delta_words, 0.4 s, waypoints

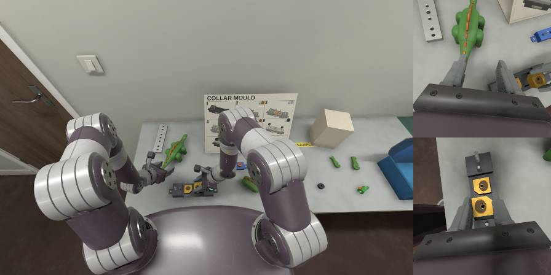R -46 839 299, -59 81 -3, -3 1 100, 37. L -192 785 370, 32 71 62, 89 0 -46, 56. Base. Camera 919, 0 82 57, 100 0 0

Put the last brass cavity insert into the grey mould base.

R down 24 away 1 tipaway 0 close 36 L right 0 B500500500
